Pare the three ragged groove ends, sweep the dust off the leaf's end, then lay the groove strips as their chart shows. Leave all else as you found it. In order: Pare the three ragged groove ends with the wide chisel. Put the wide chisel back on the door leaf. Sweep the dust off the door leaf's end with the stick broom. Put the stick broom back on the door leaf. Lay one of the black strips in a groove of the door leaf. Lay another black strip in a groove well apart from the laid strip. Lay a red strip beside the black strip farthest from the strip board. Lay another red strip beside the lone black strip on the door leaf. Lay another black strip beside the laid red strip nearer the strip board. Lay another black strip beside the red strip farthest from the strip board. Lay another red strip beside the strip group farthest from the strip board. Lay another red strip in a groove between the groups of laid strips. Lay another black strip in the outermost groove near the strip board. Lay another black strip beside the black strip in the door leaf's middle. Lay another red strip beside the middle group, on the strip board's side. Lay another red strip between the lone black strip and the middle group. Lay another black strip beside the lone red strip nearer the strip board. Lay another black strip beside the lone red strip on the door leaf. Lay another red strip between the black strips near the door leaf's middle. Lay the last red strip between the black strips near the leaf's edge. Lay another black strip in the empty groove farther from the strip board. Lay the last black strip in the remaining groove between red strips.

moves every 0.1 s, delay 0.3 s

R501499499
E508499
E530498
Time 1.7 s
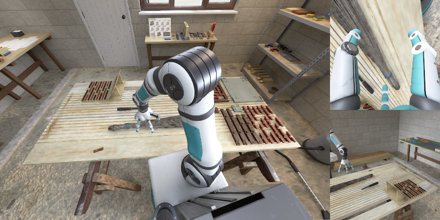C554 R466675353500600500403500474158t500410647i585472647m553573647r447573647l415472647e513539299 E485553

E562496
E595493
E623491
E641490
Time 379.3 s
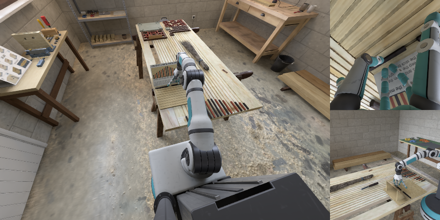C557 R533687455500600499476501597020t500482646i611464631m511515647r489515647l389464631e535597357 E485556

hold
R499504499
R499509498
R499513498
R500512498
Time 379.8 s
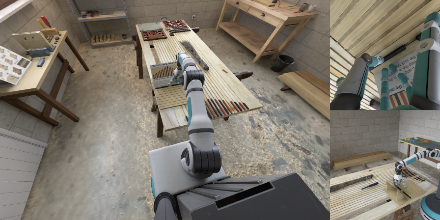C557 R533687455500600500476500597020t500482646i611464631m511515647r489515647l389464631e535597357 E485556

R500509498
R500505499
R500502499
hold
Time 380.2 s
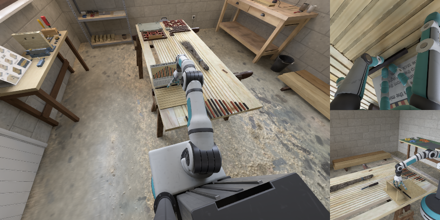C557 R532692455500600500476500597020t500482646i611464631m511515647r489515647l389464631e534599357 E485556

Rm500501500
Rt500501500m499499500r501499500l498499498
Rt500504500m497497500r503497500
hold
Rt500504500m497496500r503497500l499500499
Rt500501499m500499499r501499499
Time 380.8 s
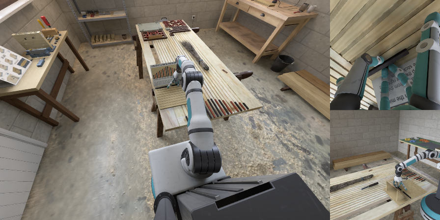C557 R532693455500600500476500597019t500482646i611464631m510514646r489514646l389464631e534600358 E485556

Rt500504497i500500499m498497497r502497497l501500501
Rt500508495i497501503m496494496r504494496l504501503
Rt500509495i494502505m496494496r504494496l506502505
Rt500508496i494502505l506502505
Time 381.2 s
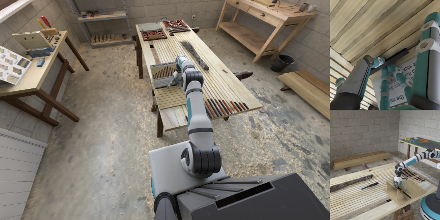C557 R532693455500600500476500597013t500485647i611464631m508512647r491512647l388464630e534600358 E485556

Ri494502504l506502505
Ri495502504m497494497r503494497l506502505
Ri495502503l506502504
Ri495502503
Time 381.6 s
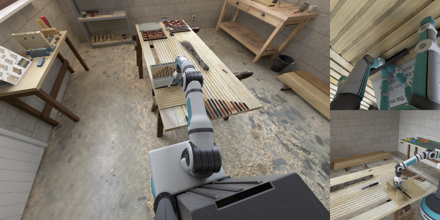C557 R532693455500600500476500597011t500486645i605466636m507511645r492511645l394465635e534600358 E485556

hold
R500499498i495501503l504502502
R500497498i495501503l505502503
R501491499l506502503
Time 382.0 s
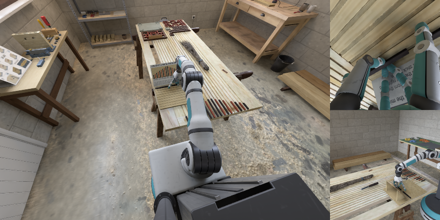C557 R532693455500600500476500597011t500486645i597469641m507511645r492511645l401468640e534600358 E485556

R502485498
R509482494500498500500m498493497r502493497l504501502
R518482489500495500500
R530485482501491500500
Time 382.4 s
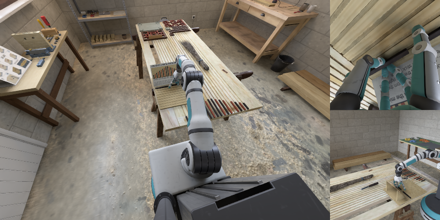C557 R532692455500600500476500597011t500486645i593469644m507511646r492511646l406470643e534599357 E485556

R539489476501489500500
R544492473500487499500
R544494473500486499500
R543497474500484499500
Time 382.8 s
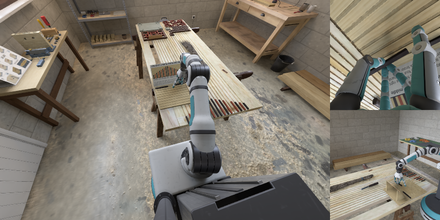C557 R542685449500600501466499594011t500486646i592470644m508511646r492511646l410471645e538588354 E485556

R543500474500483499500
R543501474501483499500
R542501474501482499500
R542501474501482498500
